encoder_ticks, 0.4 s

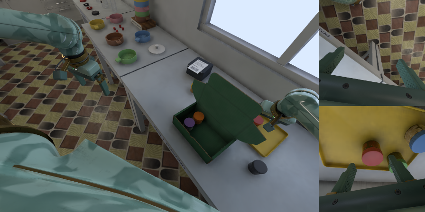R joints 57 34 -61 79 71 -88 70, 589 -252 80, 33 -3 -94, 10 99 1, 69. L joints -1 107 -10 125 117 -78 56, 328 418 219, 0 0 -100, 0 100 0, 110. Torso joints 376. Base. Camera 117 32 602, 52 25 -82, 44 -90 0
2692,2440,1359,2947,2859,1043,2849,69,2035,3269,1929,3474,3380,1156,2684,110,376,0,0,2048

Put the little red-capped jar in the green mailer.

2680,2390,1355,2831,2808,1132,2774,69,2035,3269,1929,3474,3380,1156,2684,110,376,0,0,2048
